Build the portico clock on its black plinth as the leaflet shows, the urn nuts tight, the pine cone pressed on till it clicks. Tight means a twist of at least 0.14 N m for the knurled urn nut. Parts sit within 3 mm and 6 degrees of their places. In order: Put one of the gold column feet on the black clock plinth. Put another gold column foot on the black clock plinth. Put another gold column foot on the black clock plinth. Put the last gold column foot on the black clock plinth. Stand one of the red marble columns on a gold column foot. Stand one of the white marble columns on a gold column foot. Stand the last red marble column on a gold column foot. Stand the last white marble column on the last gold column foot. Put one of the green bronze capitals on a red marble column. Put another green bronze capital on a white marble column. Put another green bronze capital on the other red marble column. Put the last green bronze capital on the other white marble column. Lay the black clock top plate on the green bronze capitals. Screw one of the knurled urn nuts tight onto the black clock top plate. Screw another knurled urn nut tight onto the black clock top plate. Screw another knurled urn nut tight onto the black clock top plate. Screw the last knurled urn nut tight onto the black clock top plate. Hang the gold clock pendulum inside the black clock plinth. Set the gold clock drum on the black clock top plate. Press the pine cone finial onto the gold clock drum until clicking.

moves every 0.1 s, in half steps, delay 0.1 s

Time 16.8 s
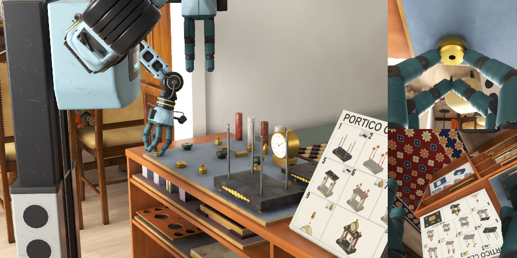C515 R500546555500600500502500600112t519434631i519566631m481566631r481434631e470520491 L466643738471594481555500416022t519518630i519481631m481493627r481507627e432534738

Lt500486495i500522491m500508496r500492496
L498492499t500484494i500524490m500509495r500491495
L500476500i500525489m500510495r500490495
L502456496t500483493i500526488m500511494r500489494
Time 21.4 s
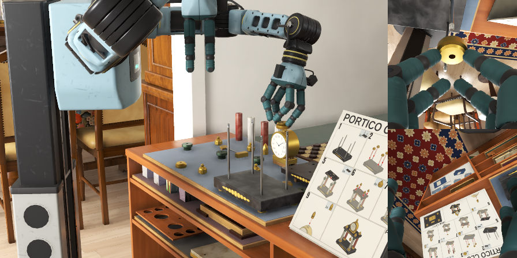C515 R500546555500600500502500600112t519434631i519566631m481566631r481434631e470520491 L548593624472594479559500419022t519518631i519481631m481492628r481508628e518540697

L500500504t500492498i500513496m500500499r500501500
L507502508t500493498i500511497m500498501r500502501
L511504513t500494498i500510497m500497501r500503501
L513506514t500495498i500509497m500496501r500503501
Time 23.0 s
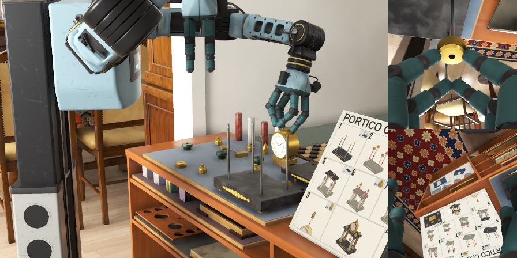C515 R500546555500600500502500600112t519434631i519566631m481566631r481434631e470520491 L551598627472594479559500419022t519518631i519481631m481493628r481507628e518542698

Li500513496m500499500r500501500
L497500501t500493498i500511497m500498501r500502501
L497510501t500494498i500510497m500497501r500503501
L497520501499500502500
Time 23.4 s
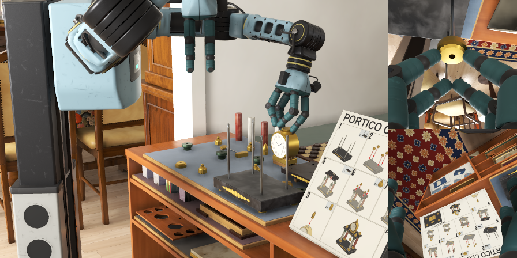C515 R501546555500600500502500600112t519434631i519566631m481566631r481434631e470520491 L551598627472594479559500419022t519518631i519481631m481491628r481508628e518542697

L499530502494500506500
L500536504492500511500
L502542505486500517500t500493498i500512496m500501500r500499500
L503546506482500524500i500513495m500502499r500498499
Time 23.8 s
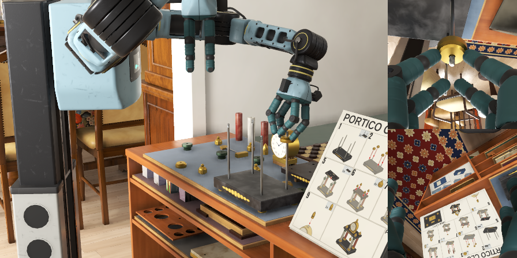C515 R500546555500600500502500600112t519434631i519566631m481566631r481434631e470520491 L551605627466591475559500419022t519518631i519481631m481490629r481510629e518546696

L504554505479500527500t500492497
L504560505480500525500
L503566504485500519500t500492498i500512496
L500570504492500511500i500514495m500502499r500498499
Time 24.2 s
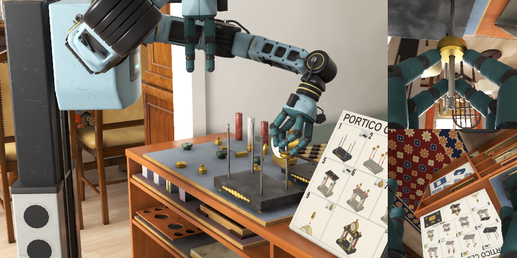C515 R500546555500600500502500600112t519434631i519566631m481566631r481434631e470520491 L552615627452580465559500419022t519518631i519480631m481492628r481508628e518555691

L498570504t500491497i500517494m500504499r500496499
L497566501i500516495m500503499r500497499
L497556501500498500500i500514495m500501500r500499500
L497548501t500492497i500513495m500499500r500501500
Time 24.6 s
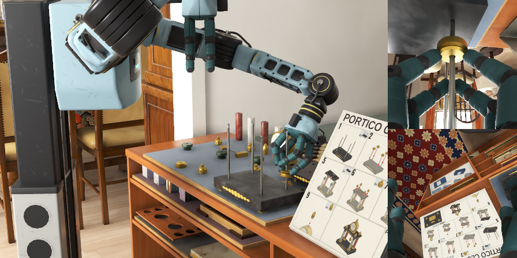C515 R501547555500600500502500600112t519434631i519566631m481566631r481434631e470520491 L552627628450579464559500419021t519518631i519481631m481493627r481507628e517560686

L497538501t500493498i500512496
L497530501m500499500r500501500
L497518501t500492498i500513496
Lt500491497i500514495m500502499r500498499
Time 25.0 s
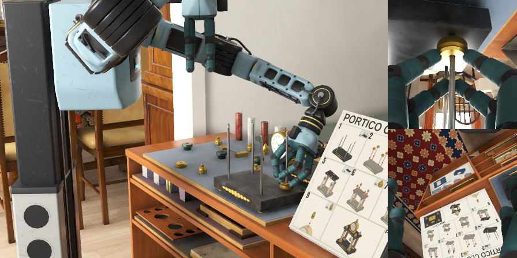C515 R501547555500600500502500600112t519434631i519566631m481566631r481434631e470520491 L552633628450579464559500419022t519518631i519481631m481492628r481508628e517563683

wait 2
Lm500501500
Lt500493498i500511497r500499500
Lt500498499i500504499
Lt500501500i500499500m500499500r500501500
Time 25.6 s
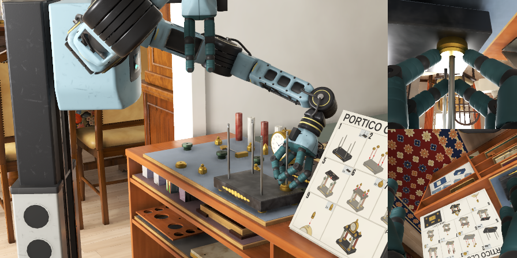C515 R500547555500600500502500600112t519434631i519566631m481566631r481434631e470520491 L552633627450579464559500419022t518518631i519481631m481493627r481507627e517563683

Lt500503500i500497500m500497500r500503500
Lt500505500i500495500m500494500r500506500
Lt500513499i500487499m500482502r500518502
Lt500510500i500490500m500482503r500519503
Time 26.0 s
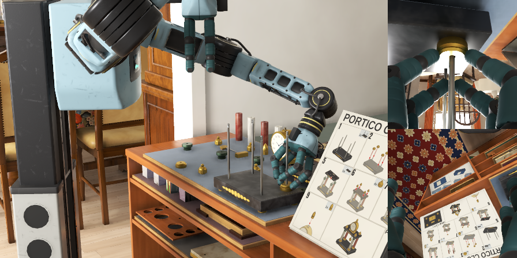C515 R501547555500600500502500600112t519434631i519566631m481566631r481434631e470520491 L552633627450579464559500419030t518523631i519477631m481489628r481511628e517563683

Li500494500m500484503r500516503
Lt500501500i500499500
Lm500495501r500505501
L500496504
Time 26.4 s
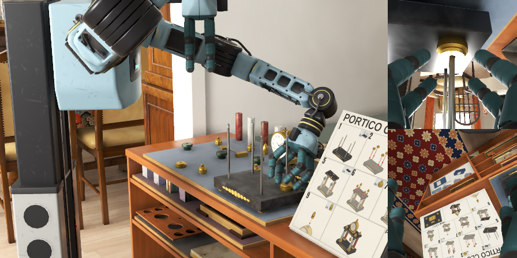C515 R500547555500600500502500600112t519434631i519566631m481566631r481434631e470520491 L552633627450579464559500419046t518531631i519469631m481472631r481528631e517563683

L511476513m500498500
L527454526
L538432543
L542422561
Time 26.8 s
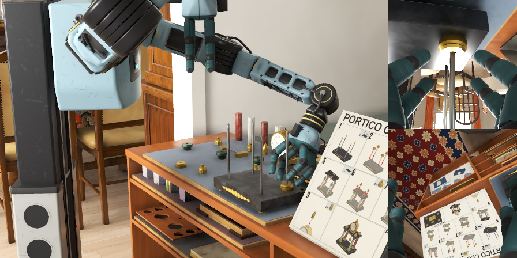C515 R501547555500600500502500600112t519434631i519566631m481566631r481434631e470520491 L555628630450579464559500419045t518531631i519469631m481470631r481530631e518560684

L531428581
L514446596
L488470607501502498500
L464490613503502495500e465482606
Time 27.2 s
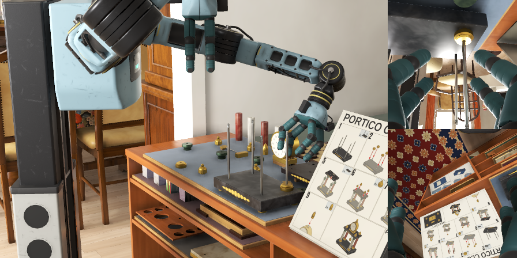C515 R501547554500600500502500600112t519434631i519566631m481566631r481434631e470520491 L561617644451579463559500420045t518531631i519469631m481469631r481530631e517555693

L444508613506500494500e454484614
L430518608506500494500
L421524600507500492500
L413526594507500492500
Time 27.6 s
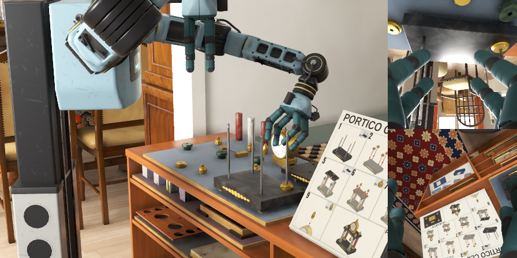C515 R500546555500600500502500600112t519434631i519566631m481566631r481434631e470520491 L552618664454582466559499419045t518531631i519469631m481469631r481530631e507552714

L407528588507500492500
L403530586507502492500
L399528582507502490500
L397528576507502490500
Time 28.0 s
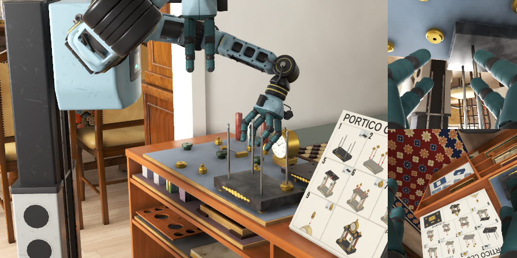C515 R500546555500600500502500600112t519434631i519566631m481566631r481434631e470520491 L536623680460586470559499419045t518531631i519469631m481469631r481530631e491550730

L395526573507500490500
L391524571507500490500
L389520567507500490500
L389518563507500492500
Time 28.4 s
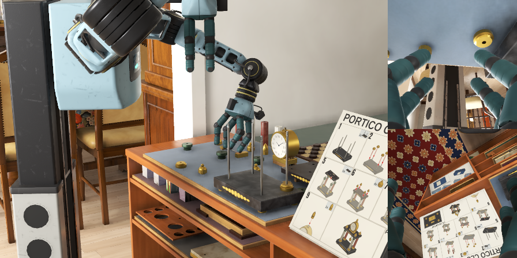C515 R500546555500600500502500600112t519434631i519566631m481566631r481434631e470520491 L517628693466590474559499419045t518531631i519469631m481469631r481530631e471545739

L389516558507500495500
L391514555507500495500
L400510546506500494500
L412510537505500496500
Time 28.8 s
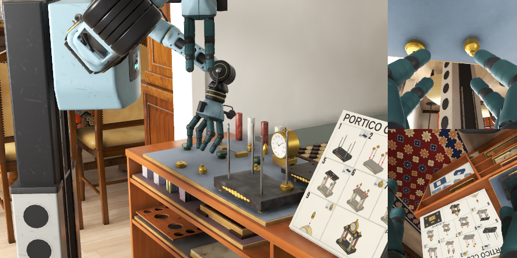C515 R500546555500600500502500600112t519434631i519566631m481566631r481434631e470520491 L498631704470593478559500419045t518531631i519469631m481469631r481530631e454537742

L429516526
L449522515501500498500e467488498
L471518507
L487508502
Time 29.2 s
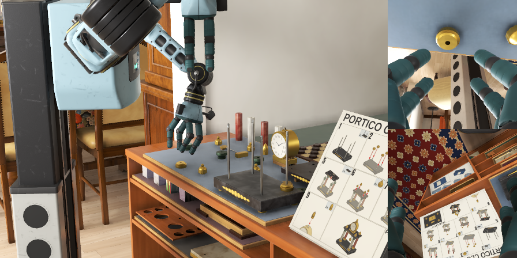C515 R500546555500600500502500600112t519434631i519566631m481566631r481434631e470520491 L486634708472594479559499419045t518531631i519469631m481469631r481530631e447534741

hold
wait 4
L499500497
hold
hold
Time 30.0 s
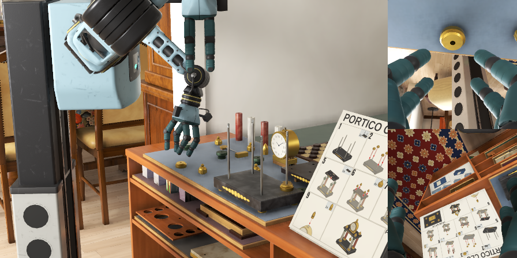C515 R501546555500600500502500600112t519434631i519566631m481566631r481434631e470520491 L486635708472594479559499419045t518531631i519469631m481469631r481530631e447534741

hold
L495514497
L491528495500498500500
L490536493
L492534493
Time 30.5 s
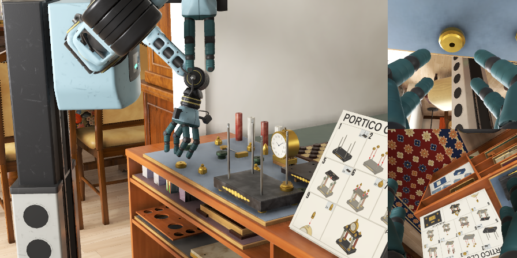C515 R500546555500600500502500600112t519434631i519566631m481566631r481434631e470520491 L485638708472594479560499420045t518531631i519469631m481469631r481530631e449535741

L491528495
L493522496
L495514497
hold
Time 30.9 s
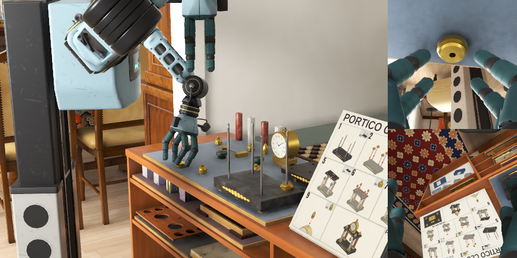C515 R501546555500600500502500600112t519434631i519566631m481566631r481434631e470520491 L484643707472594479560500420045t518531631i519469631m481469631r481530631e451537742

hold
hold
L498498499t500494500i500506500m500506500r500494500
Lt500488500i500512500m500512500r500488500
Lt500488500i500512500m500512500r500488500
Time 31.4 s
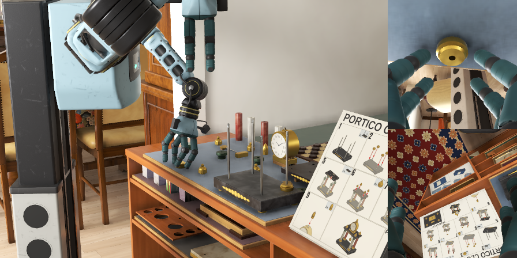C515 R501546555500600500502500600112t519434631i519566631m481566631r481434631e470520491 L484644707472594479560499420041t518528631i519471631m481472631r481528631e451537742

Lt500497500i500503500m500503500r500498500
Lt500491497i500516495m500515495r500485495
Lt500478490i500534483m500531484r500469483
Lt500471485i500543473m500540475r500460474
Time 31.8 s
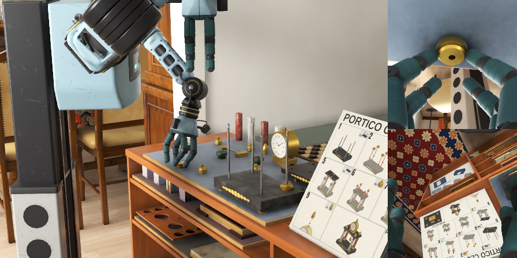C515 R501546555500600500502500600112t519434631i519566631m481566631r481434631e470520491 L484644707472594479560500420024t518520630i519479631m481484629r481515630e451537742

Lt500477489i500536480m500525485r500475484
Lt500474488i500538477m500523486r500477486
Li500539476m500523485r500476485
Lt500474487m500524484r500476484
Lt500475488i500538477m500523485r500477485
L498498499t500477489i500536479m500521486r500479486
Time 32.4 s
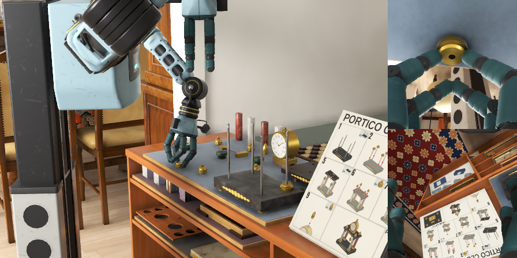C515 R500546555500600500502500600112t519434631i519566631m481566631r481434631e470520491 L484643707472594479560500420019t518517629i519482630m481495626r481505626e451537742

Lt500478490i500535481m500520488r500480488
L500496500t500480492i500532484m500516491r500484491
Lt500486495i500523490m500508496r500491496
L498492499t500492498i500516495m500501500r500499500
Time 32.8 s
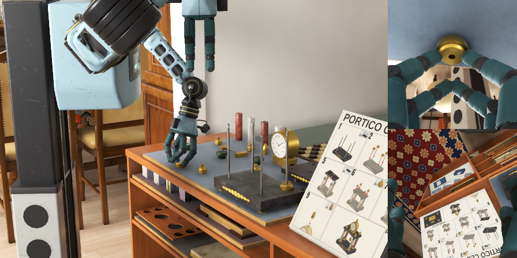C515 R501546555500600500502500600112t519434631i519566631m481566631r481434631e470520491 L484643707472594479560500420020t518517630i519482630m481494626r481505626e451537742

L498476499i500515495
L499458497m500501500
L506440489i500514495r500499499
L518430476i500515495m500502499r500498499
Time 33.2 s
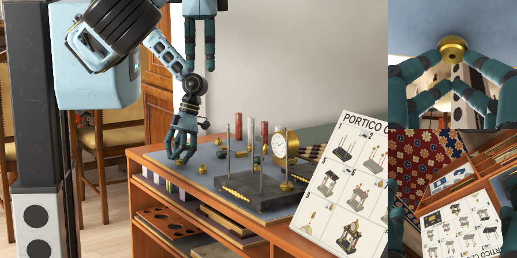C515 R501546555500600500502500600112t519434631i519566631m481566631r481434631e470520491 L484638707473594479560499420021t518518630i519481631m481493627r481506627e448534741

L537426456t500489497i500517494m500505498r500496498
L556428439t500488496i500520492m500507497r500493497
L568434425t500486495i500522490m500509495r500491495
L573436419t500485495i500524490m500510495r500490495
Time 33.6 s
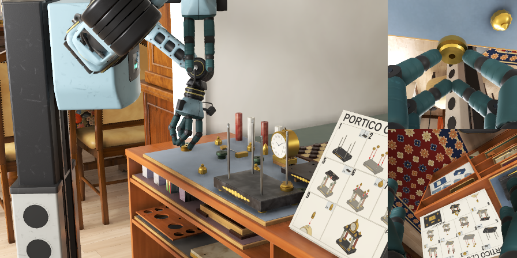C515 R500546555500600500502500600112t519434631i519566631m481566631r481434631e470520491 L492626699473594479560500420021t518518630i519481631m481494627r481506627e450535741

L574438417500500500500t500483494i500526489m500512494r500488494
L574438417t500484494i500525489m500511495r500489495
L571436418t500485494m500510495r500490495
L571434418t500487495i500523491m500508496r500492496
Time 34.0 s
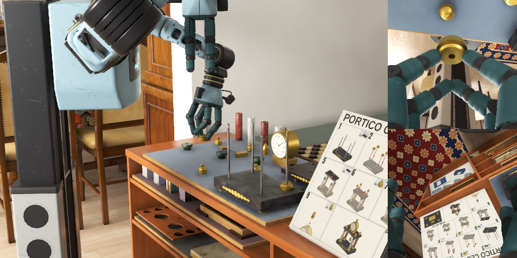C515 R501546555500600500502500600112t519434631i519566631m481566631r481434631e470520491 L505615685472594480560500420020t518517630i519481631m481494627r481505627e465541741

L571434420498502499500t500487496i500521492m500507497r500493497e598512474
L570434422t500488496m500506497r500494497
L564434428i500520492m500505497r500495497
L558438434500500500500t500489496i500519493m500504498r500496498
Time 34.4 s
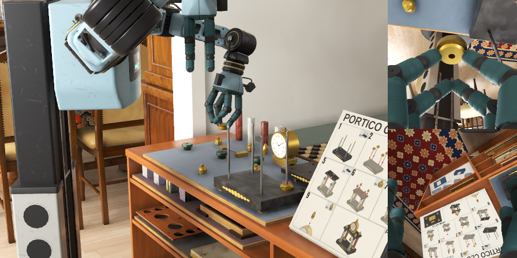C515 R501546555500600500502500600112t519434631i519566631m481566631r481434631e470520491 L518603671472594480559500419021t518518631i519481631m481494627r481506627e482542735

L550446441t500490497i500518494m500503499
L544456449i500517494r500497499
L533472461
L524488472t500490497m500503499r500498499
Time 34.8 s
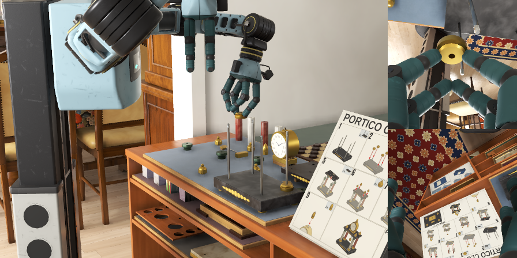C515 R501546555500600500502500600112t519434631i519566631m481566631r481434631e470520491 L528594660472594480559500419021t518518631i519481631m481493627r481506627e494542729

L513496484t500491497i500516494m500502499
Li500515494m500501499r500499499
Li500514495r500499500
Lt500492498m500501500
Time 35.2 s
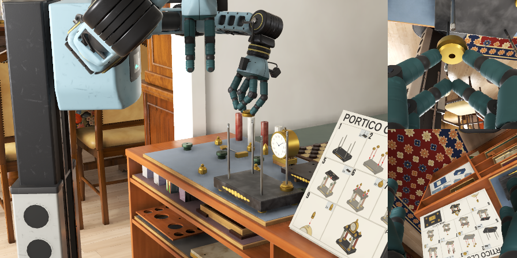C515 R501546555500600500502500600112t519434631i519566631m481566631r481434631e470520491 L530593658472594480559500419021t518518631i519481631m481493627r481507627e496542727

hold
hold
L503502504
L510504507i500513496m500500499r500500499
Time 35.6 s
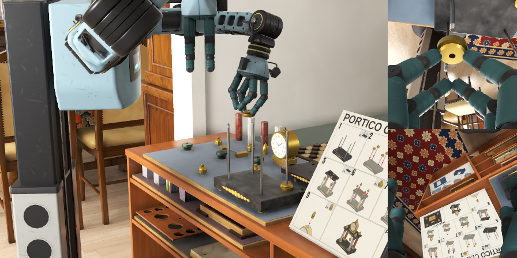C515 R501546555500600500502500600112t519434631i519566631m481566631r481434631e470520491 L530593658472594480559500419021t518518631i519481631m481492628r481507628e496542727

L512506511t500493498i500511496m500499500r500501500
L512508511t500494498i500510497m500498501r500502501
L508508507m500498501
L504508505t500493498i500512496m500499500r500501500
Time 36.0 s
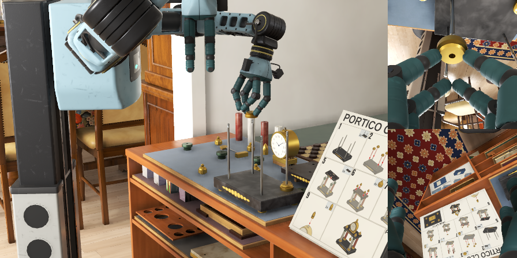C515 R501546555500600500502500600112t519434631i519566631m481566631r481434631e470520491 L533595659472594479559500419022t518518631i519481631m481491628r481508628e496543727

L501508503
L499510502
L497512501m500501500r500499500
L498512499t500491497i499514495m500503499r500497499
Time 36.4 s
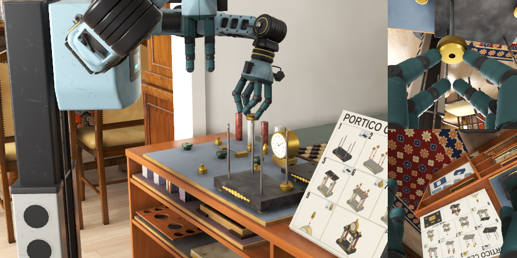C515 R500546555500600500502500600112t519434631i519566631m481566631r481434631e470520491 L533597660472594480559500419021t518518631i519481631m481491628r481508628e496543727

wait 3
Lt500492498i499513496m500501500r500499500
Li499513496m500501500r500499500
L497500501t500493498i499512496m500499500r500501500
L497510501i499512496
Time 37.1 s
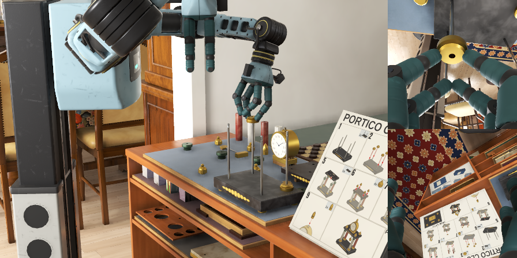C515 R500546555500600500502500600112t519434631i519566631m481566631r481434631e470520491 L533598659472594480559500419021t518518631i519481631m481492628r481507628e496544727

L497520501499500502500t500494498i499510497m500498501r500502501
L499530502494500506500i499510497m500498501r500502501
L501536503492500511500i499510497
L503542504486500517500i499511497
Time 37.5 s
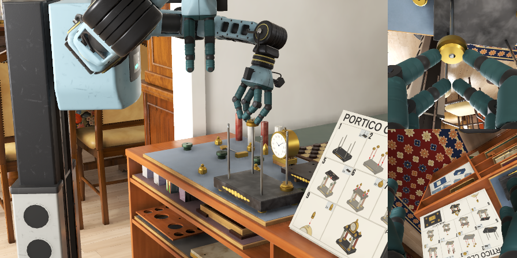C515 R500546555500600500502500600112t519434631i519566631m481566631r481434631e470520491 L533602660470593478559500419022t518518631i519481631m481490629r481509628e496546726

L503546504482500524500
L503554504480500525500
L503560504480500525500
L501566503485500519500
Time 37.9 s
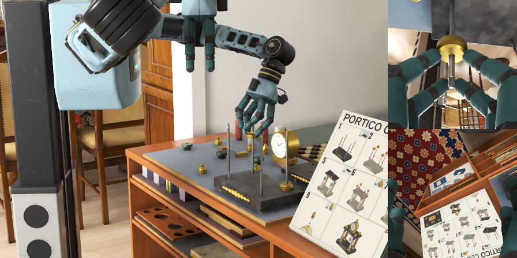C515 R501546555500600500502500600112t519434631i519566631m481566631r481434631e470520491 L534611660457584468559500419022t518518631i519481632m481490629r481509629e499551723

L501570503492500511500
L497570501497500505500
L498566499
L498556499
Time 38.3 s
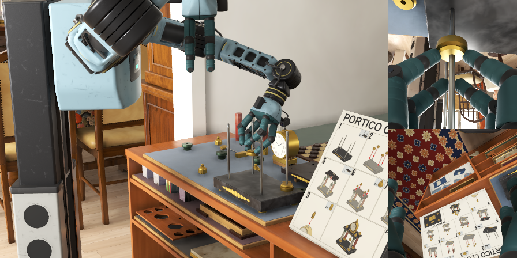C515 R501546555500600500502500600112t519434631i519566631m481566631r481434631e470520491 L534623660450579464559500419022t518518631i519481632m481490629r481509629e500557720

L498546499
L497538501
L497530501
L497520501
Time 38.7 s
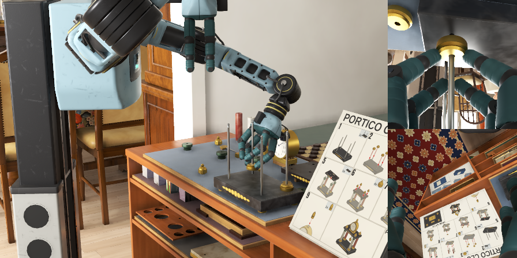C515 R501546555500600500502500600112t519434631i519566631m481566631r481434631e470520491 L534631660450579464559500419022t518518631i519481632m481490629r481509629e501560718

hold
hold
hold
hold
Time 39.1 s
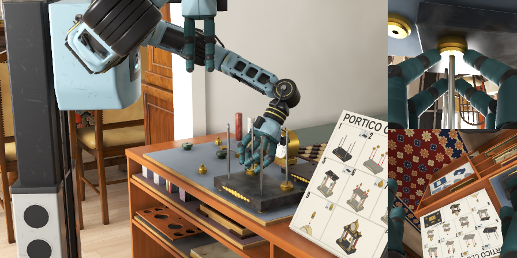C515 R500546555500600500502500600112t519434631i519566631m481566631r481434631e470520491 L534633660450579464559500419022t518518631i519481632m481490629r481509629e501561717

Lt500495499i499508498
Lt500498499i500503499
Lt500501500i500499500m500499500r500501500
Lt500503500i500497500m500496500r500504500
Lt500505500i500495500m500494500r500506500
Lt500514500i500487500m500483502r500517502
Lt500511500i500488499m500484502r500517502
